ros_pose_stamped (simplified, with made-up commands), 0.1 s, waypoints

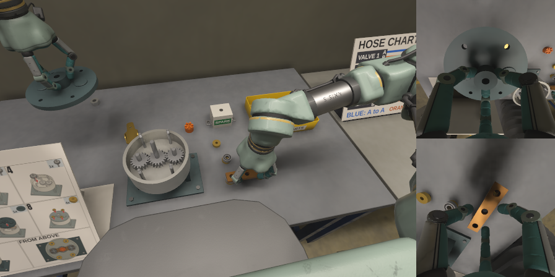R 353 -177 59, 8 0 -100, -100 0 -8, 52, tips 0 -34 146, 29 17 147, -29 16 147. L 589 275 260, 0 0 -100, 50 -87 0, 33, tips 0 25 145, 22 -12 146, -21 -12 146. Camera 101 -13 570, 60 -11 -79, -18 -98 0
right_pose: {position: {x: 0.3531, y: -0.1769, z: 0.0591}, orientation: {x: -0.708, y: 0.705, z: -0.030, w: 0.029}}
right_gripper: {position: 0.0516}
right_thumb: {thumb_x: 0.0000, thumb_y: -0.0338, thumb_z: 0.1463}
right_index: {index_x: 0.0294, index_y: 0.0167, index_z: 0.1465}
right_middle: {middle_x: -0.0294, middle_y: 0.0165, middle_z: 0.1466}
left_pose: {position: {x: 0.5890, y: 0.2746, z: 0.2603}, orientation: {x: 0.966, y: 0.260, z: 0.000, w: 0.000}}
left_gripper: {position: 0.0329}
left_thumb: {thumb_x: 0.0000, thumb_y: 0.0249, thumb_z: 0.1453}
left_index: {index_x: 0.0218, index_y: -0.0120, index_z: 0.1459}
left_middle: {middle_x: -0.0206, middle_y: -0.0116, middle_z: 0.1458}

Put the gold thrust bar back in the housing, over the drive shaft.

right_pose: {position: {x: 0.3529, y: -0.1776, z: 0.0532}, orientation: {x: -0.705, y: 0.708, z: -0.027, w: 0.027}}
right_gripper: {position: 0.0517}
right_thumb: {thumb_x: 0.0000, thumb_y: -0.0331, thumb_z: 0.1463}
right_index: {index_x: 0.0289, index_y: 0.0165, index_z: 0.1465}
right_middle: {middle_x: -0.0298, middle_y: 0.0166, middle_z: 0.1467}
left_pose: {position: {x: 0.5887, y: 0.2747, z: 0.2627}, orientation: {x: 0.967, y: 0.256, z: 0.001, w: 0.001}}
left_gripper: {position: 0.0184}
left_thumb: {thumb_x: 0.0020, thumb_y: -0.0031, thumb_z: 0.1303}
left_index: {index_x: -0.0123, index_y: 0.0120, index_z: 0.1179}
left_middle: {middle_x: 0.0084, middle_y: 0.0034, middle_z: 0.1268}
